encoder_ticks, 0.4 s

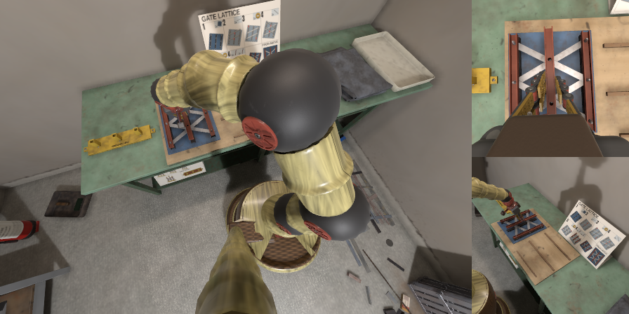R joints -46 2 32 94 -24 33 48, 504 411 86, 40 11 -91, 28 -96 1, 22. Torso joints 26. Base. Camera 31 192 710, 36 -2 -93, -6 -100 0
1520,2072,2414,3112,1779,2420,2596,22,26,0,0,2048

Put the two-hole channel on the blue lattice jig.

1525,2076,2417,3113,1787,2411,2595,16,26,0,0,2048
